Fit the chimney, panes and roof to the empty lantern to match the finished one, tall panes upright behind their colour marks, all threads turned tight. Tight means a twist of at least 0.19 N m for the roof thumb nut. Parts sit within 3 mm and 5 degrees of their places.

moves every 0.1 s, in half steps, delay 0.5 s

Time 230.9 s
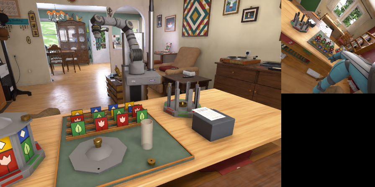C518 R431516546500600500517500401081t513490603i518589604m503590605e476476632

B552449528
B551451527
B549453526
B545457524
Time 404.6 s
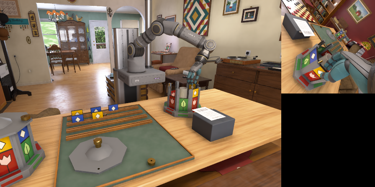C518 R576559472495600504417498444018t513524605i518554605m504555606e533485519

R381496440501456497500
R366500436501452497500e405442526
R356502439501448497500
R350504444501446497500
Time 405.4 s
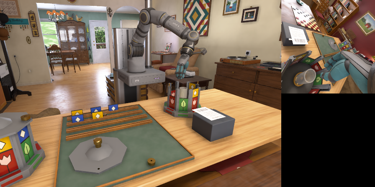C518 R554549460496600503437500422018t513524605i518554605m504555606e516469524

R349546485501446497500
R349550490501448497500
R351552494501448497500
R356552500498450496500
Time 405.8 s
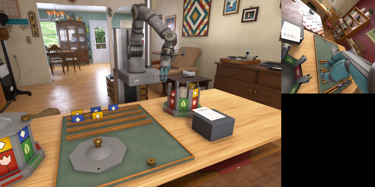C518 R531551452497600502462501408018t513524605i518554605m504555606e503462530

R361552506498452496500
R363548509496454497500
R363544514496456497500
R371534512495458498500
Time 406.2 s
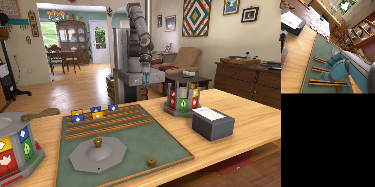C518 R508558450498600502489502401018t513524605i518554605m504555606e495460534

R383528513495464498500
R408528509495472498500
R435536509497480499500
R462540506
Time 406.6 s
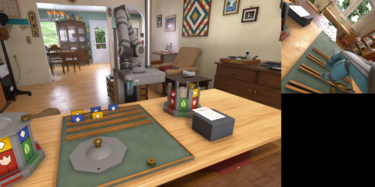C518 R487567451499600503515503401018t513524605i518554605m504555606e476464531

R481538503500494500500
R492526502
R498516501
hold
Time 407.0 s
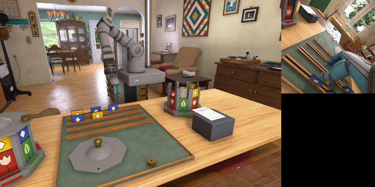C518 R470572452500600500533500406018t513524605i518554605m504555606e447481540

hold
hold
hold
hold
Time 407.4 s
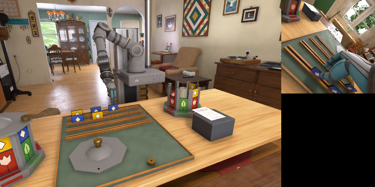C518 R467577453500600500537500407018t513524605i518554605m504555606e442488541

hold
R502500499
hold
R504500498
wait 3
R500506500
R500512500t499504500i500498501m500497500
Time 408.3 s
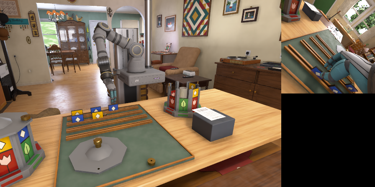C518 R467578453500600500537500407018t513524605i518554605m504555606e442488541

R502524499t499507500i500496501m500494500
R502532499i500495500
R502534499t500506500i500493500m500494500
R500528500t500506500i500493500m500494500
Rt500506500i500493500m500494500
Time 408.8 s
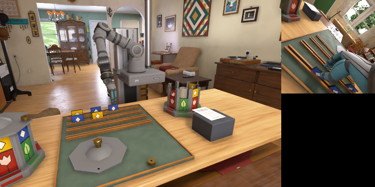C518 R467578453500600500537500407018t513524605i518554605m504555606e442488540

R499508498t500503499i500496499m500499499
Rt501508497i500495497m500498498
Rt502513494i499493496m500497497
Rt502514494i499492496
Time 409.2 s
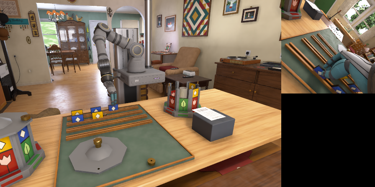C518 R467582453500600500537500407006t512530605i518549606m504549606e442489538

R502502499
Rt501512496
hold
R500500500
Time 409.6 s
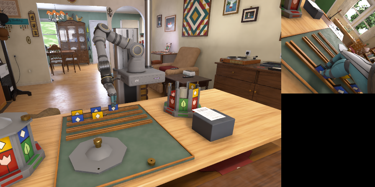C518 R467584453500600500537500407002t512531605i518545606m504546605e442490537

R500492500
R500482500
R502464499
R504446498
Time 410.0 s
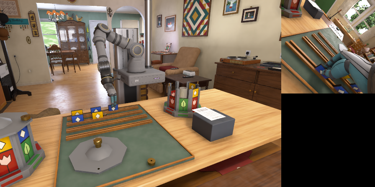C518 R467584453500600500537500407000t513533604i517546606m503546605e442490537

R511428499500502500500
R525414496500504500500
R548414493500508500500
R571422490500512500500
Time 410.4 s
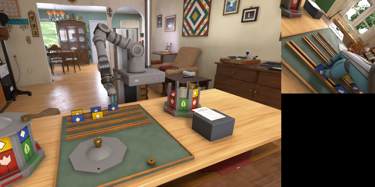C518 R467583453500600500537500407000t512533604i517546606m503546605e442490538

R599434487500518500500
R620440484500522500500
R633444483500524500500
R639444482498526501500
